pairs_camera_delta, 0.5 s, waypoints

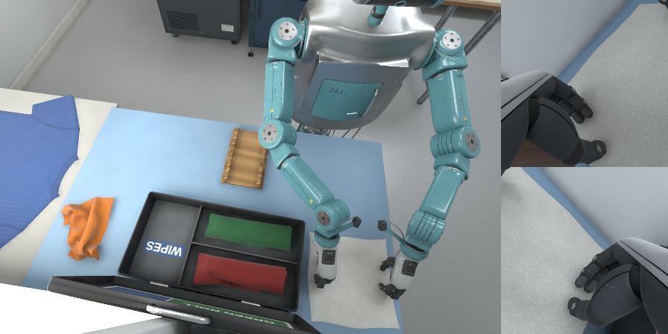R 210 308 772, -4 49 87, -6 87 -49, 18, tips 16 34 122, 21 65 124, 4 68 124. L 400 331 765, -3 48 87, 19 -86 48, 36, tips 15 -21 124, 21 -70 125, 4 -73 125. Base. Camera 1683, 3 -46 -89

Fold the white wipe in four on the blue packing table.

R: position x=+0 y=+0 z=+0 grip=+13 thumb thumb_x=-1 thumb_y=-11 thumb_z=+2 index index_x=+0 index_y=+4 index_z=+1 middle middle_x=+0 middle_y=+3 middle_z=+2 | L: position x=+0 y=+2 z=+2 rotation rx=-0.2 ry=+0.0 rz=+0.0 grip=-24 thumb thumb_x=+1 thumb_y=-16 thumb_z=-3 index index_x=+0 index_y=+10 index_z=-2 middle middle_x=+0 middle_y=+7 middle_z=-2
